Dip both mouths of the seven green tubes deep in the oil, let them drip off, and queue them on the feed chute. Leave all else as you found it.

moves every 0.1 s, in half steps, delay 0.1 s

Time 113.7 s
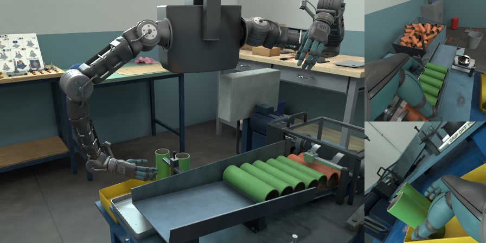C518 R463653548585520549550500413085t515497625i521597626m504596625r488597621e401560531 L597539517461591513522495597096t515512623i521394624m504394625r487393622e660534606

R555528520t500504500i500496500m500495500r500495500
R554522522t500504500i500496500m500497500r500497500
R541516520t501500500i500499500m501500500
R530510514t500505500i500498500m500498500
R515504508t500502500m500499500r500499500
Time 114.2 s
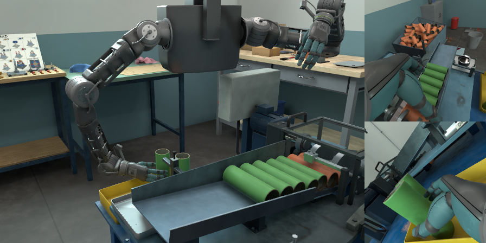C518 R475659553585521548550500413073t515502625i521591626m504590625r488591621e406567532 L597539517461591513522495597096t515512623i521394624m504394625r487393622e660534606

Rt500504500i500498500m500498500
Rt500499500i500501500m500500499
Rt500499500i500499500m500500499
Rt500505500i500495500m500494500r500494500
Rt500510500i500489500m500488501r500488500
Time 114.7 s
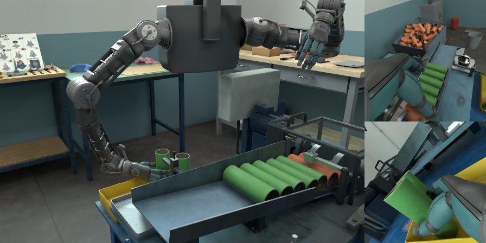C518 R477659554585521548549500413070t515505625i521590626m504589625r488590621e406568532 L597539517461591513522495597096t515512623i521394624m504394625r487393622e660534606

Rt500510500i500489500m500488501r500488500
R500500500t500508500i500496500m500495500r500495500
Rt500500499m500499500r499500500
Rt500506500i500498500m500499499r500499500
Rt500512499i500494499m500497499
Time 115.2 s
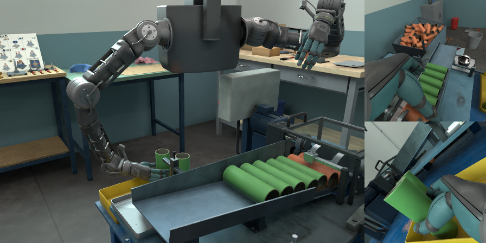C518 R477659554585521548550500413057t515509624i521581626m504581626r487581622e406568532 L597539517461591513522495597096t515512623i521394624m504394625r487393622e660534606

Rt500515499i500492499m500496499
R500496500
R500472500t500516498i500491499m500493499r500498500
R499440498
R496406491498502501500e452418488
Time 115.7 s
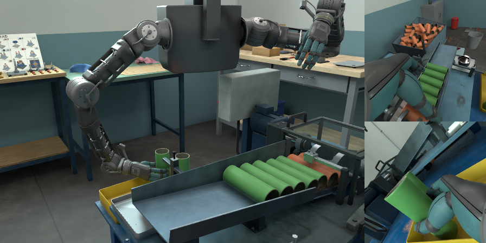C518 R477657554585521549550500413054t515511624i521580625m504581625r487581622e405566532 L597539517461591513522495597096t515512623i521394624m504394625r487393622e660534606

R489386479498508501500
R479386454494516501500
R469400433491522500500
R463418413487528502500
R462432401487532502500
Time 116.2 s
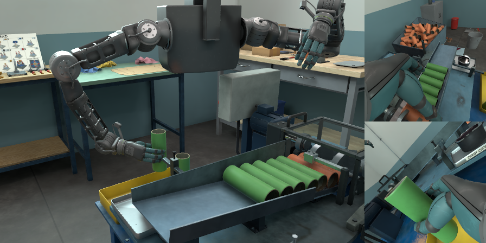C518 R472629543589525537539497408054t515511624i521579625m504580625r487580622e390536535 L597539517461591513522495598096t515512623i521394624m504394625r487393622e660534606

R464442393489534501500
R469444388492534502500
R478442388495532503500
R489440389498532501500
R501438390502528499500
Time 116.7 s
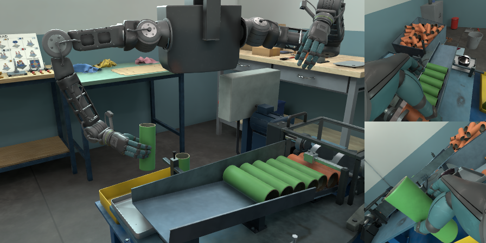C518 R464615516595529511514490402054t515511624i521579625m504580625r487580622e386523539 L597539517461591513522495598096t515512623i521394624m504394625r487393622e660534606

R512436389506526499500
R522442386508522498500e495478521
R530452385507520496500
R535466382507518492500
R536480384507518492500
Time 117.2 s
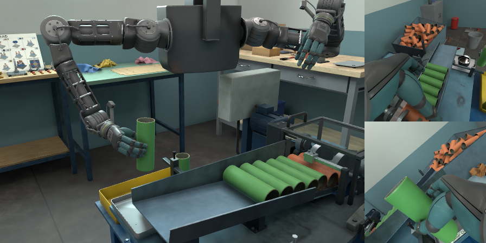C518 R469598483596527490491496400054t515511624i521579625m504580625r487580622e385517543 L597539517461591513522495597096t515512623i521394624m504394625r487393622e660534606

R531494397504514494500
R526502418502510495500
R519508439502508495500
R514508453500506496500
R508506471499504498500
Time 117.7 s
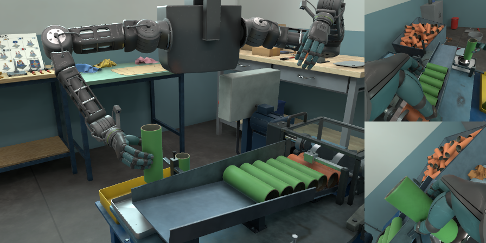C518 R476597461596521482481500402054t515511624i521579625m504580625r487580622e389526534 L597539517461591513522495597096t515512623i521394624m504394625r487393622e660534606

hold
hold
hold
hold
R499524503
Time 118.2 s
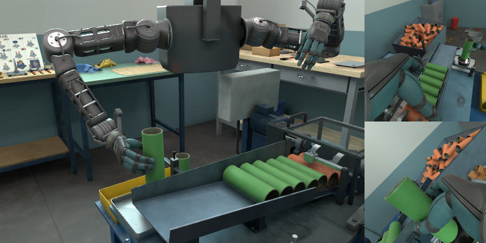C518 R477598458596521481480500402054t515511624i521579625m504580625r487580622e389527533 L597539517461591513522495597096t515512623i521394624m504394625r487393622e660534606

R496546504501502502500
R497560504
R498562501
R500556500t500515499m501494499r501497499
R500544500
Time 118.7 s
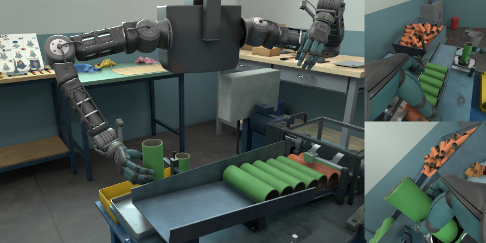C518 R476610459596522480479500402054t515511624i521579625m504580625r487580622e393535528 L597539517461591513522495598096t515512623i521394624m504394625r487393622e660534606

R500536500
R500530500
R500518500
R500504500
R500476500
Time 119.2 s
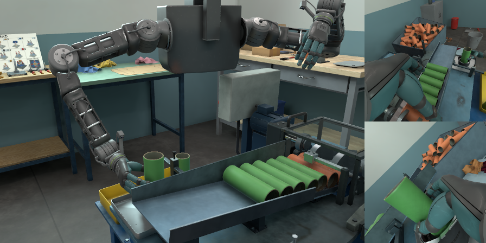C518 R476618459596522480479500402054t515510624i521579625m504580625r488580621e395539526 L597539517461591513522495597096t515512623i521394624m504394625r487393622e660534606

R499452498
R499432498
R499428498
R500432500
R500444500
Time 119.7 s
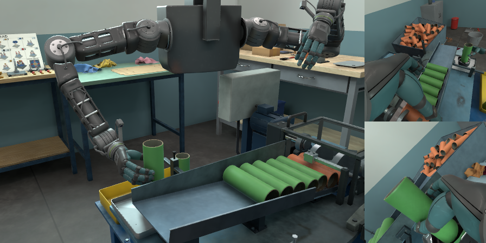C518 R476604459595522480479500402054t515510624i521579625m504580625r488580621e390529532 L597539517461591513522495597096t515512623i521394624m504394625r487393622e660534606

R500466500
hold
hold
hold
hold
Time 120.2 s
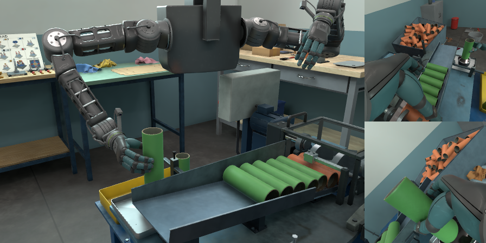C518 R476598459596522480479500402054t515510624i521579625m504580625r488580621e389526534 L597539517461591513522495598096t515512623i521394624m504394625r487393622e660534606

hold
hold
R500500500498500501500
R500498500486498516500
R503496501469496536500
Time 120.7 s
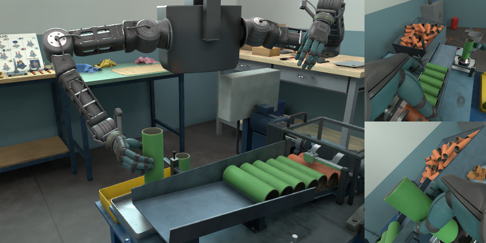C518 R476598459595523480480498402054t515510624i521579625m504580625r488580621e389526534 L597539517461591513522495597096t515512623i521394624m504394625r487393622e660534606

R504494504450496556500
R507496505435494571500
R508496507427492577500
R508498507423492579500
R509500509421494580500
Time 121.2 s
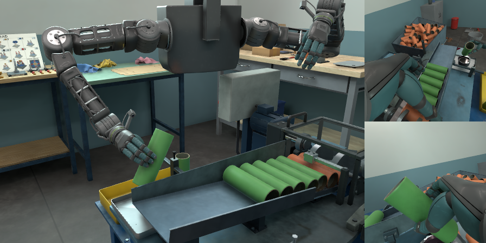C518 R477598459574556463502443418054t515510624i521579625m504580625r488580621e388525534 L597539517461591513522495597096t515512623i521394624m504394625r487393622e660534606

R509504509421494580500
R509506509420492578500
R506508508419492576500
R505510506417492575500t501516498i499493499m500495499r500498500
R503512505417492575500
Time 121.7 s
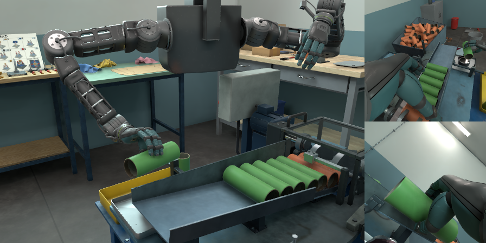C518 R477599460539556427550420466054t515510624i521579625m504580625r488580621e389528533 L597539517461591513522495597096t515512623i521394624m504394625r487393622e660534606

R502510504416492573500
R501512502417492571500e513520480
R500512500418492568500
R498508496419492563500
R497510499434494551500
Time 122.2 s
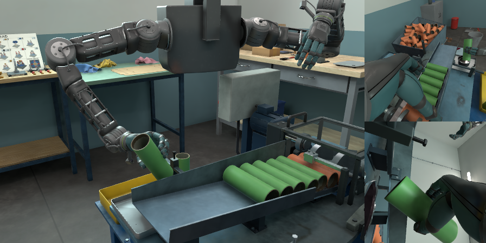C518 R477600460523501403593471522054t516511624i520579625m504580625r488579621e393535528 L597539517461591513522495597096t515512623i521394624m504394625r487393622e660534606

R497506499453496537500
R499502498476500519500
R499500498492500506500
hold
Rt499515498m500495499
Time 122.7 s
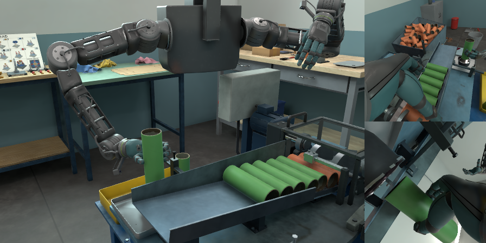C518 R477600459528479406596499528054t516511624i520579625m504580625r488579621e394536527 L597539517461591513522495597096t515512623i521394624m504394625r487393622e660534606

R500500500500500500500
hold
hold
hold
R500522500499500503500
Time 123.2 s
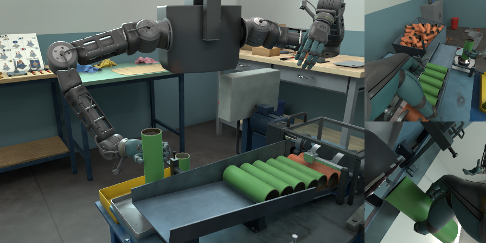C518 R477600459528479406596500529054t516511624i520579625m504580625r488579621e394536527 L597539517461591513522495597096t515512623i521394624m504394625r487393622e660534606

R500544500
R501560502499500503500
R500560500t498515499i501492499
R498554501
R500542500
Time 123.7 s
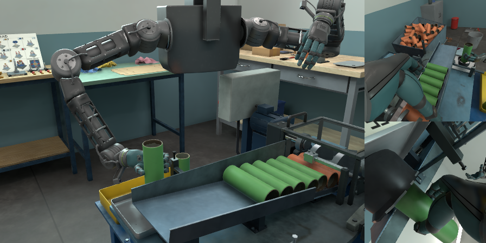C518 R477611459528478406596501528054t516511624i521579625m504580625r488580621e397543524 L597539517461591513522495598096t515512623i521394624m504394625r487393622e660534606

R500536500
R500530500
R500518500
R500502500
R500476500
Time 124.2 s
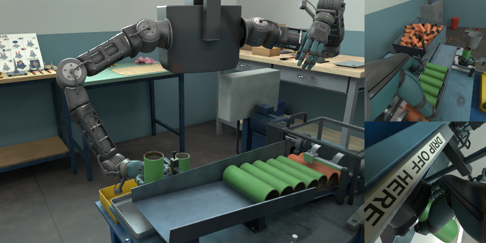C518 R477620459528478406596501528054t515510624i522579625m504580625r488580621e401549522 L597539517461591513522495597096t515512623i521394624m504394625r487393622e660534606

R499452498
R499434498
R499428498t500516499i499493500
R500432500500500500500
R500444500
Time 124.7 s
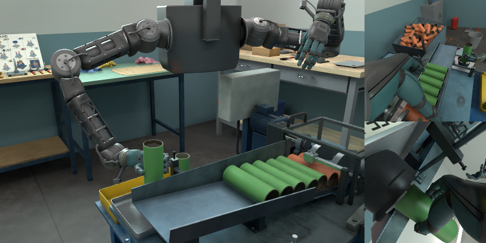C518 R477608459528479406596501528054t515510624i521579625m504580625r488580621e396541525 L597539517461591513522495597096t515512623i521394624m504394625r487393622e660534606

R500466500
hold
hold
hold
hold
